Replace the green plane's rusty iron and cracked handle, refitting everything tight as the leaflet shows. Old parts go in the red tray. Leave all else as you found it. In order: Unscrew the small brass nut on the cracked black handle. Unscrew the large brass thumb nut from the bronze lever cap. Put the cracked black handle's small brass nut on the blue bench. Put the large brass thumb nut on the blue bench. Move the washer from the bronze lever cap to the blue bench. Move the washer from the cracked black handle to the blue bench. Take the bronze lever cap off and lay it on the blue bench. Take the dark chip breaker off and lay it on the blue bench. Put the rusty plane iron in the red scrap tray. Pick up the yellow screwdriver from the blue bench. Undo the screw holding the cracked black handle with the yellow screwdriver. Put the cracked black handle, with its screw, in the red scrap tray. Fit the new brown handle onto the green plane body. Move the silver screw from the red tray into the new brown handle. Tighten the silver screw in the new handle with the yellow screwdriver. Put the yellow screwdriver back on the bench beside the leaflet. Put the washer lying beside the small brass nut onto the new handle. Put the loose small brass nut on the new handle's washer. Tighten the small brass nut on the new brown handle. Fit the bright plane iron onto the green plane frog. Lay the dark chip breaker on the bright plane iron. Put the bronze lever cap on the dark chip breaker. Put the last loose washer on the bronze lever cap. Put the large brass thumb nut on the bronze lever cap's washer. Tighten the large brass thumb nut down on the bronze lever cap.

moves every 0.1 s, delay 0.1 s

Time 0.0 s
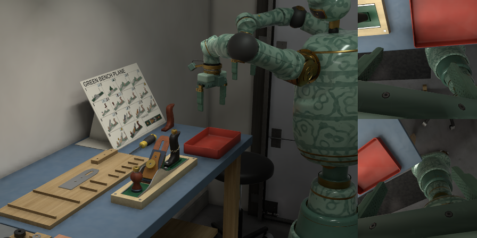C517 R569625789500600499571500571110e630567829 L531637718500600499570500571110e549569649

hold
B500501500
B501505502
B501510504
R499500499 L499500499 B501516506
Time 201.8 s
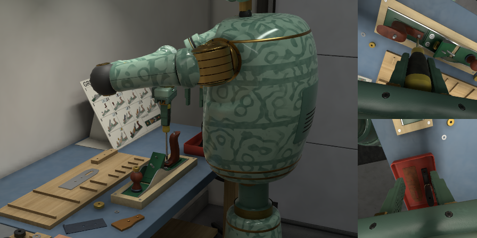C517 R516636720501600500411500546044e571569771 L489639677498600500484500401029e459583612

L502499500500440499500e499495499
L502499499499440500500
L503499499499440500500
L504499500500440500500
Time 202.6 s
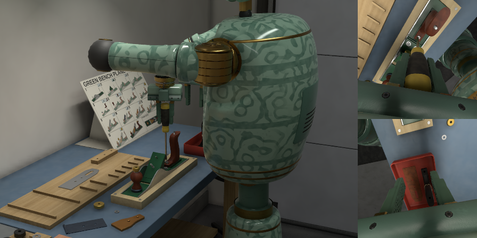C517 R516636720500600500411500546044e571569771 L489639676500600498600500500029e459566614

L505499500500440500500
L506499500500440500500
L505500500499440500500
L504500501499440500500e501498502
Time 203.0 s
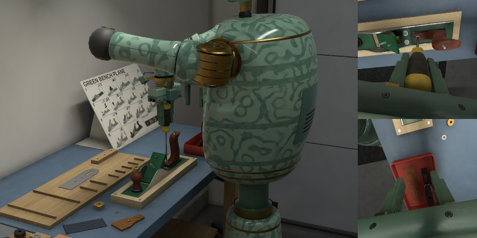C517 R516636721500600500411500546044e571569771 L489639676502600499565500576029e460558615

L504501501500443500500
L505506501500464500500
L504510501500490500500
L503508500500521500500
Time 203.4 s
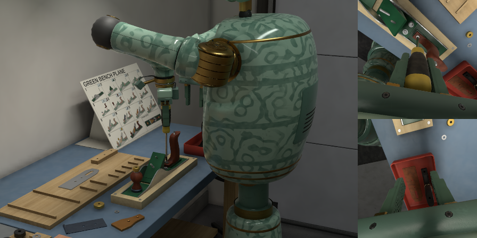C517 R516636720500600500411500546044e571569771 L490640676502600500497500600029e462552616

L501504500501545501500
L501503500501558501500
L501503500501560501500
L501503501502560502500
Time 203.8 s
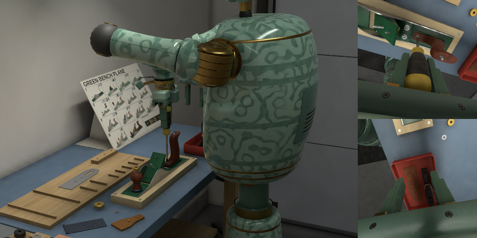C517 R516636720500600500411500546044e571569771 L490641676503600499546500589029e460558616

L501503501502560502500
L500502502502560502500
L500502503502560502500e497535496
L501502503502561502500
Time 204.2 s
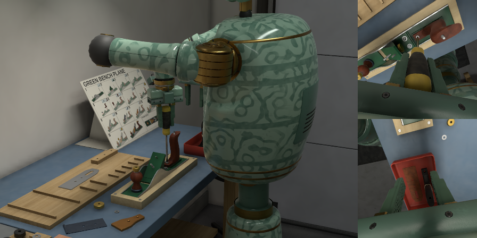C517 R516636720500600500411500546044e571569771 L489641676502600497597499524029e459565615

L501502503502560502500
L502502503503560502500
L502502503503560502500
L502502503503561501500
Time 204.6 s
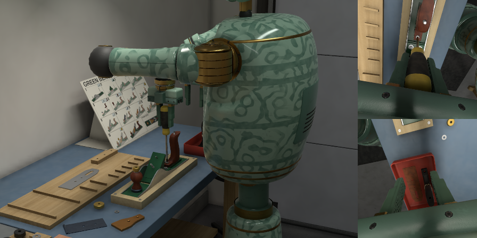C517 R516636720500600500411500546044e571569771 L489641677500600497581498442029e459572614

L502502504503560501500e501534493
L503502503503560501500e502535493
L504502503503560501500
L504502503503560501500
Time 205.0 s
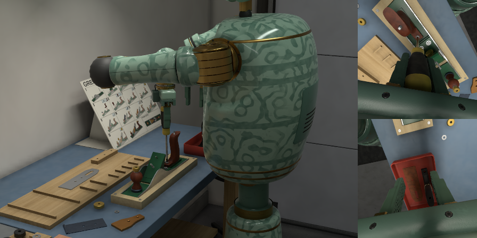C517 R516636720500600500411500546044e571569771 L489641677499600498509498400029e459580613

L504502502503560501500
L504501502503561500500e506535493
L504501502503561500500
L504501501502560500500
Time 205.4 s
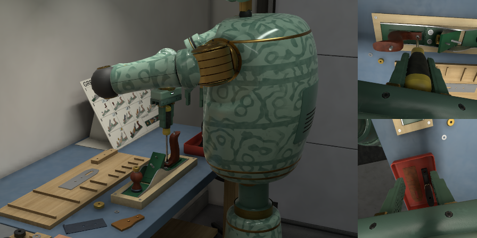C517 R516636720500600500411500546044e571569771 L490641677498600500431499428029e460588612

L504501501502556501500
L504501501502536501500
L503501501501515500500
L503501501501503500500
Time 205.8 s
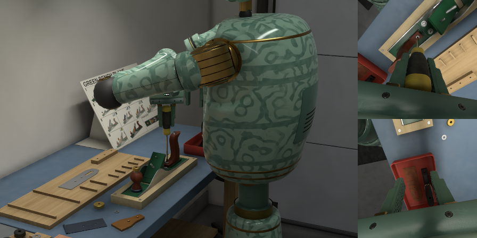C517 R516636720500600500411500546044e571569771 L490641677500600502400500492029e461594611

hold
L503500501
L503495501501503500500
L503490501501501500500
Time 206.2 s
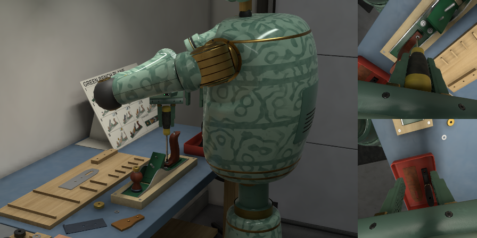C517 R516636720500600500411500546044e571569771 L490641677500600502400500495029e461594610

L503491502500480500500e500498503
L503496502500455500500e499493503
L503499502499442500500e499491503
L502498502500440500500
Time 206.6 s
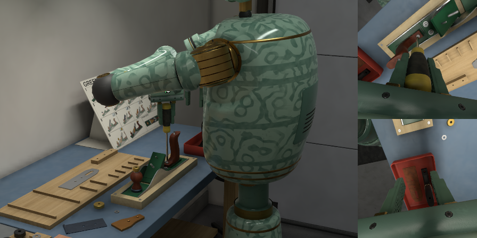C517 R516636720501600500411500546044e571569771 L490639677500600502406501467029e460590611

L502499502499440500500
L502499502499440500500e499491504
L503499502500440500500
L503499501500440500500
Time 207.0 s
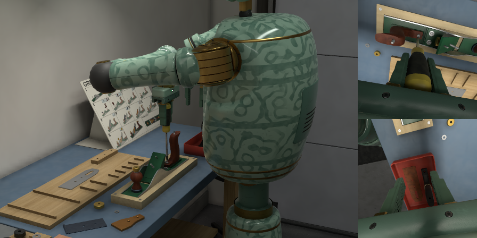C517 R516636720501600500411500546044e571569771 L489639677498600500464500407029e459581613

L502498500499440500500
L502499500499440500500e500493501
L503499500500440500500
L503500500500440500500
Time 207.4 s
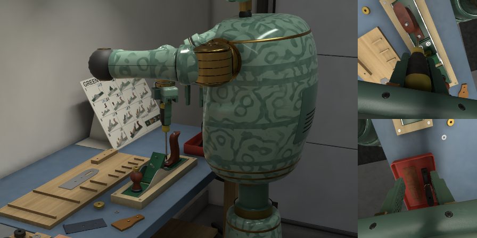C517 R516636721500600500411500546044e571569771 L489639677498600499547500412029e458573614

L503500499500440499500
L503499499499440499500
L503499499499440500500e500498500
L504500500499440500500
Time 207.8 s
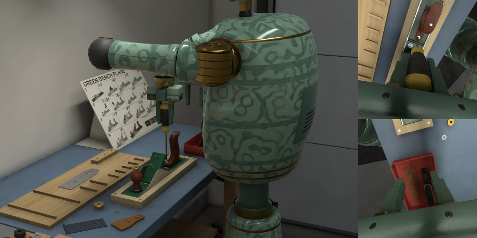C517 R516636720501600500411500546044e571569771 L489639677500600498598499479029e459565614

L505500500500440500500
L505499500500440500500
L505499500500440500500
L505500500499440500500
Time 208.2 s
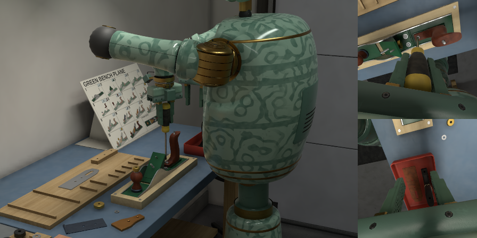C517 R516636721500600500411500546044e571569771 L489639676501600498579500561029e460557615

L504500500499441500500
L504501501500444500500
L504506501500464500500
L504510501500490500500
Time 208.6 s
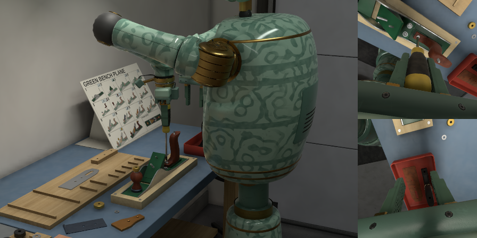C517 R516636721500600500411500546044e571569771 L490639676502600500507500600029e463548617

L503509500501522500500
L502504500501545501500
L501503500501557501500
L501502501501560501500
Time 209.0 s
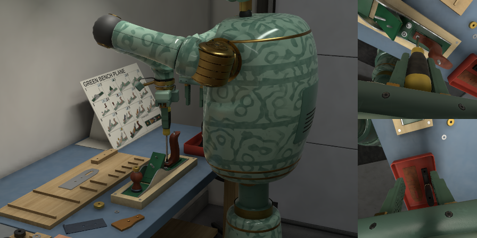C517 R516636721500600500411500546044e571569771 L490641676503600499526500597029e462552617

L500502501501561501500
L500502501502561502500
L501502502502560502500e494536495
L501502502502560502500
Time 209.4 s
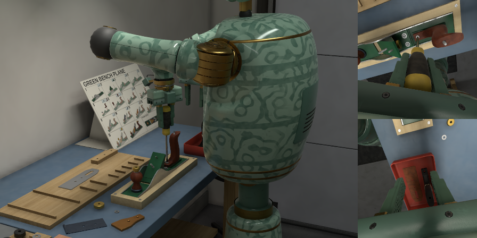C517 R516636721500600500411500546044e571569771 L489641676503600497590499543029e460560616

L501502503502560502500
L501502503503560501500
L501502503503561501500
L502502504503560501500
